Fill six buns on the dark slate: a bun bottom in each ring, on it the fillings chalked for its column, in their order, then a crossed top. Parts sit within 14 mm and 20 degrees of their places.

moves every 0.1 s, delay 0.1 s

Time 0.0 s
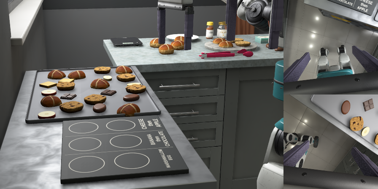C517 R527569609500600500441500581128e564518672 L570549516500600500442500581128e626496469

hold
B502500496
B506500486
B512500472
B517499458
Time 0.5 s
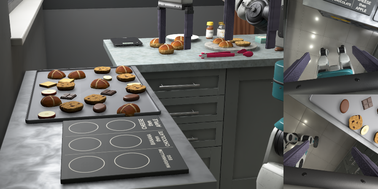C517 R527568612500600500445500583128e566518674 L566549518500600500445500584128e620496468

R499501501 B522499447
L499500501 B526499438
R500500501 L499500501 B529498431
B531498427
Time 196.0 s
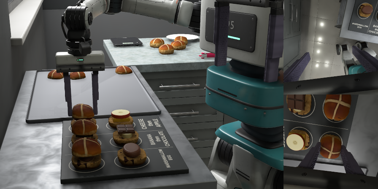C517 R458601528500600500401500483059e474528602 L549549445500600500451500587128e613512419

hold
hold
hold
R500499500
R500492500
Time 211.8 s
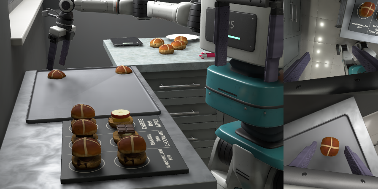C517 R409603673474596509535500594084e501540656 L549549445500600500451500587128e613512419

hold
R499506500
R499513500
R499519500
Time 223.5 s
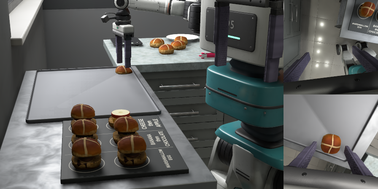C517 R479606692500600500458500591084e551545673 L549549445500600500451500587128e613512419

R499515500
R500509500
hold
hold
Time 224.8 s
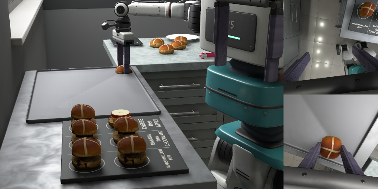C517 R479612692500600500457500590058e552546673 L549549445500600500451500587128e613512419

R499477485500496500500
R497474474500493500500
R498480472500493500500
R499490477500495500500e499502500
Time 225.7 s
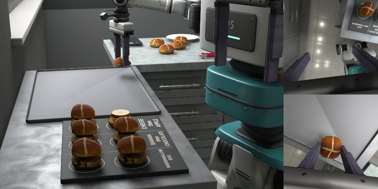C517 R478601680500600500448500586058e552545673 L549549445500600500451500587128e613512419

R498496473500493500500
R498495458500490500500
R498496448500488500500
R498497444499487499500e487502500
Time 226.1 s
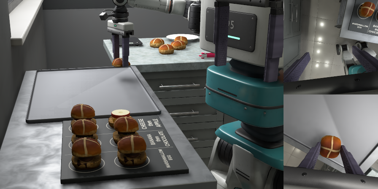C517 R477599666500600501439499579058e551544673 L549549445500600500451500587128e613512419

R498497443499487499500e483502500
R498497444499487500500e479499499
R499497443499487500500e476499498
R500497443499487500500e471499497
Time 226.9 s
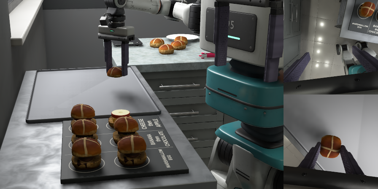C517 R477597617500600500413500549058e525543669 L549549445500600500451500587128e613512419

R503498444500487500500
R503497444499487500500
R504497443499487500500
R504498443499487500500
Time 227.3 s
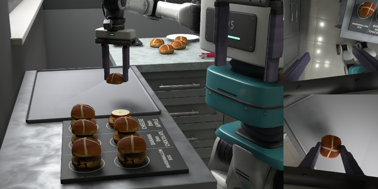C517 R478596592500600500405500531058e504541658 L549549445500600500451500587128e613512419

R504498444499487500500e455493460 Le499500500
R505497444499487500500
R506497444499487500500
R507498444499487500500
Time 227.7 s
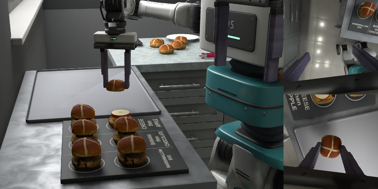C517 R479595571500600500401500514058e489539644 L549549445500600500451500587128e613512419

R507499444499487500500
R507501444500486500500
R507505446500487500500e482497445
R506511458499490500500e490498459
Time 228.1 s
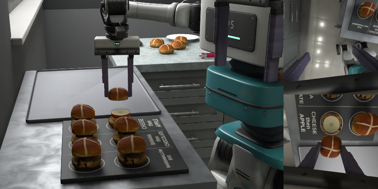C517 R483595543500600501400500491058e474537614 L549549445500600500451500587128e613512418

R504514472498494500500e495504475
R502513487499497500500
R500510496
R500506500
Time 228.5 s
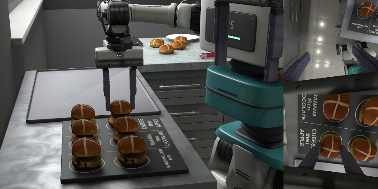C517 R484600533500600501401500483058e473538607 L549549445500600500451500587128e613512418

hold
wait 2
R500500500500500500522
hold
hold
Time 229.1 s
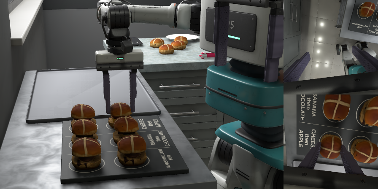C517 R484601533500600500401500483058e473539607 L549549445500600500451500587128e613512418

hold
hold
hold
R500496500
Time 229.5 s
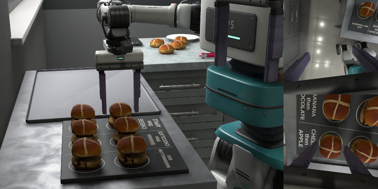C517 R484601533500600500401500483080e473539607 L549549445500600500451500587128e613512418

R500489500
R500479500
R500468500
R498462504
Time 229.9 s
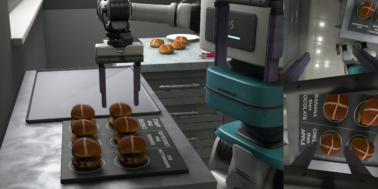C517 R485595533500600500401500483080e473537607 L549549445500600500451500587128e613512418

R495461513
R491467524
R487476534
R487486534500500500500e509497532
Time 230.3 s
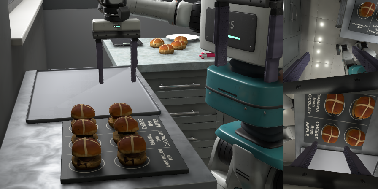C517 R482579540500600500401500483080e474531611 L549549445500600500451500587128e613512418

R491492524e508496525
R496497513e504499512
hold
hold
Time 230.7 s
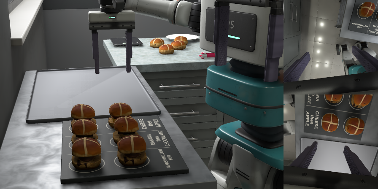C517 R479576550500600500401500483080e477530622 L549549445500600500451500587128e613512418

hold
hold
hold
hold
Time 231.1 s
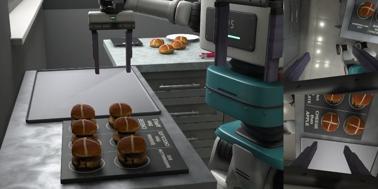C517 R478576549500600500401500483080e477530622 L549549445500600500451500587128e613512418

hold
hold
hold
hold
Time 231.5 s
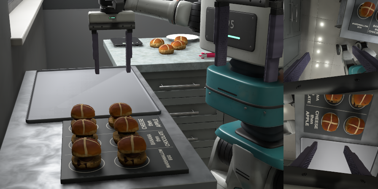C517 R478576549500600500401500483080e477530621 L549549445500600500451500587128e613512418

done
